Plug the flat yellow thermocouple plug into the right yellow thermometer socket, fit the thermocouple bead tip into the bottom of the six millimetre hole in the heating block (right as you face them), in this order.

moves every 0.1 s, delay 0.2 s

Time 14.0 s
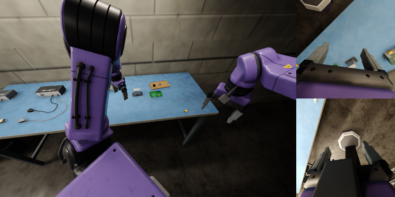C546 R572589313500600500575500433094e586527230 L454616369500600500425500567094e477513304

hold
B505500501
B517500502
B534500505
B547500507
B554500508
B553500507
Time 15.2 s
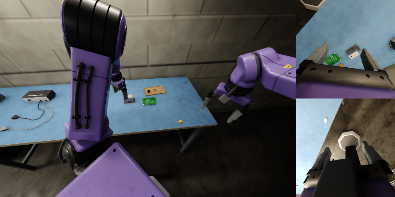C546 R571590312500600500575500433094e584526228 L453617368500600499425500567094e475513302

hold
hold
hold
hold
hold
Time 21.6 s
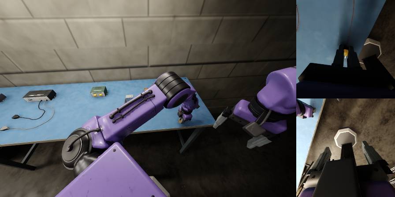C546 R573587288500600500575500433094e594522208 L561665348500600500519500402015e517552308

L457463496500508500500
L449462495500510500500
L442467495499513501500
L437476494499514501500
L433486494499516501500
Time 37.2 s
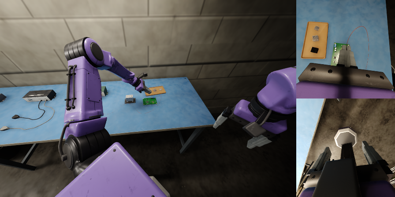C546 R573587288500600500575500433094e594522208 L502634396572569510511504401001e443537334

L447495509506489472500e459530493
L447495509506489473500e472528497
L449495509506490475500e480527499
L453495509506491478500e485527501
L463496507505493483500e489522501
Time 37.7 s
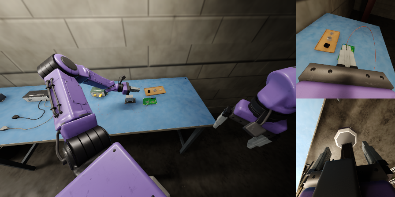C546 R573587288500600500575500433094e594522208 L480631400590534527528502404001e419549330

L474497504504495488500e493516501
L486498502e497508501
L494499501501499497500
hold
hold
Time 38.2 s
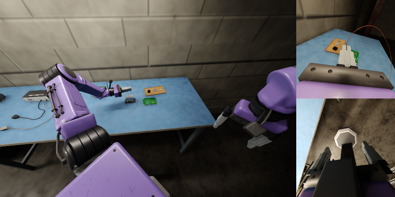C546 R573586288500600500575500433094e594522207 L465629402592509538538500407001e415557330

hold
hold
hold
hold
hold
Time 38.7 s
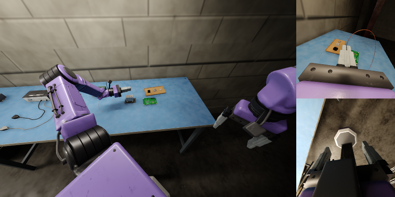C546 R573587288500600500575500433094e594522208 L465629402592508538538500407001e414558330

hold
hold
hold
hold
hold
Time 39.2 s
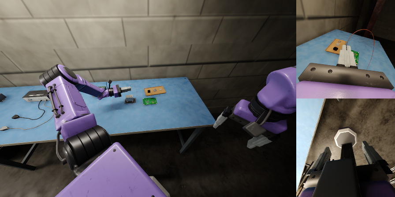C546 R573587288500600500575500433094e594522208 L464629402592509538538500407001e414558330

hold
hold
hold
hold
hold
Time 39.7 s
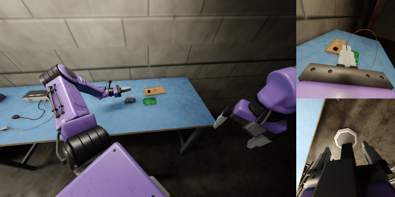C546 R573587288500600500575500433094e594522208 L464629402592509538538500407001e414558330

hold
hold
hold
L501504501
L502508502e502506503
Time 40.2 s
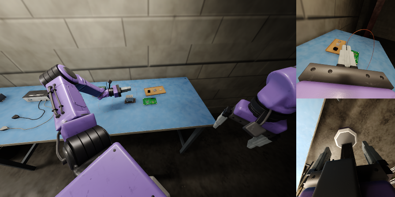C546 R573587288500600500575500433094e594522208 L464629402592509538538500407001e414558330

L502512502e503509505
L501514501e503510505
L500516500
L499518499
L500519499498500504500
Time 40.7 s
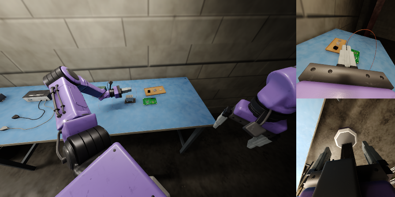C546 R573587288500600500575500433094e594522208 L465633403592509538538500407001e415560332

L501519500496500509500
L504516502494500515500
L506513502492500520500
L506508501493500519500
L504504501494499515500
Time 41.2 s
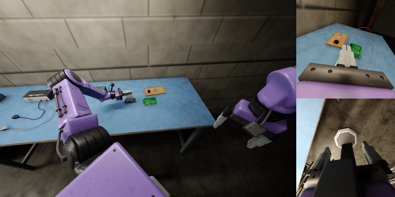C546 R573586288500600500575500433094e594522207 L465640403591517537538500407001e416563333

hold
L500500500498500504500
L499500500
hold
hold
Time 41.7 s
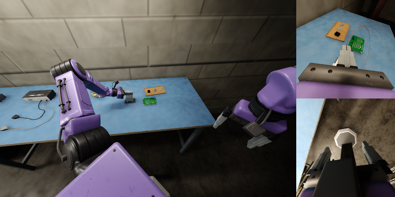C546 R573587288500600500575500433094e594522208 L467642403586537536538500408001e423554335

hold
L500500499500500500513
hold
L500500500
hold
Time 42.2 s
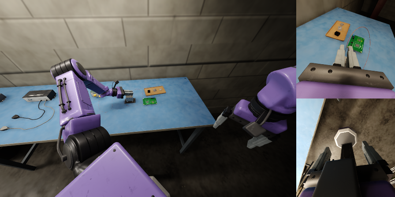C546 R573587288500600500575500433094e594522208 L467643403586538535538500407014e423554335

L500500500500500500512
L500499499
L498499499
L495496498
L490494496
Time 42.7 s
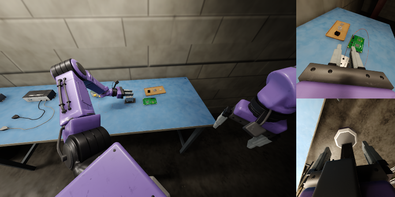C546 R573587288500600500575500433094e594522208 L466643403586538535538500407026e423554335

L482486492
L476477489
L473469488e505474490
L474466488e512473492
L479471491e514478495
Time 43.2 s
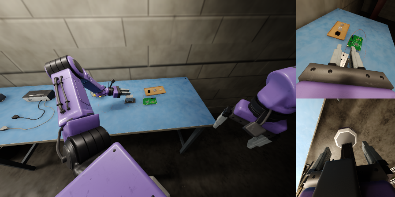C546 R573587288500600500575500433094e594522207 L460637400586538535538500408026e423550333

L486479494e511485497
Le506493499
L497496499
hold
hold
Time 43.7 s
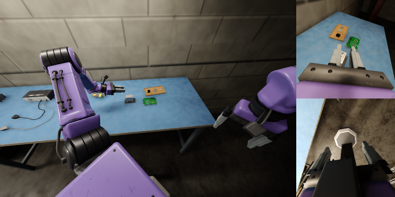C546 R573586288500600500575500433094e594522208 L453628398586538535538500408026e427541331

hold
hold
hold
hold
hold
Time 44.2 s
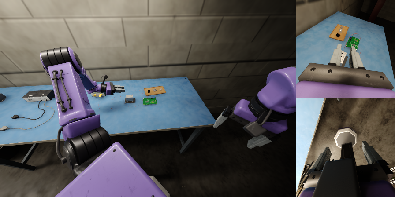C546 R573586288500600500575500433094e594522208 L453627397586538535538500407026e427541331

hold
hold
hold
hold
hold
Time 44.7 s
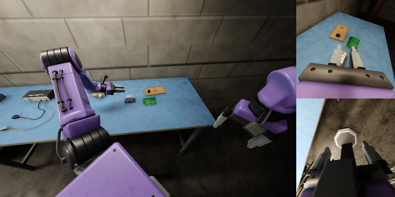C546 R573586288500600500575500433094e594522208 L453627397586538535538500407026e427541331

done
